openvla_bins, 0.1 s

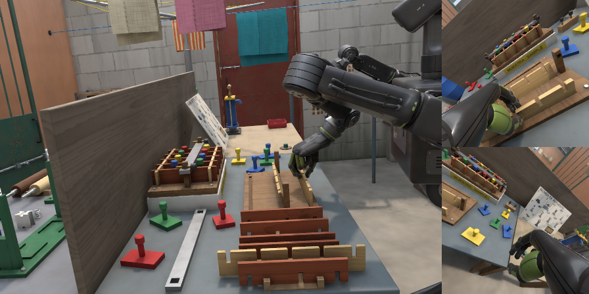R 407 -165 1450, 9 97 23, -96 3 27, 15, tips 15 32 124, 24 62 126, 6 62 126, -10 40 66, -22 39 60. L 257 84 1123, -1 95 30, 100 2 -3, 9, tips 15 -35 123, 23 -58 125, 6 -59 125, -10 -43 56, -22 -42 51. Base. Camera 436, -9 -97 -24

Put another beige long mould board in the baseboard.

128 128 128 128 128 128 40 128 128 128 128 128 128 128 128 128 128 128 128 128 128 128 128 128 128 128 128 128 30 128 128 128 128 126 128 128 128 128 128 128 130 128 128 128 128 128 128
